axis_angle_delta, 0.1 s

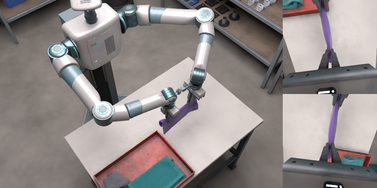R 602 92 172, -5 7 -100, 100 1 -5, 12. L 604 260 172, -5 -7 -100, -100 1 5, 10. Base. Camera 1256 -505 1690, -48 31 -82, 61 79 -6

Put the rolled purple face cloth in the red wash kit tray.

right position: -2.2 -6.6 0.4; rotation: 0.98 0.20 -0.06 0.9; gripper: 1.0
left position: -2.2 -6.5 0.3; rotation: -1.00 0.07 0.03 0.6; gripper: 0.9
base: 0.0 0.0 0.0
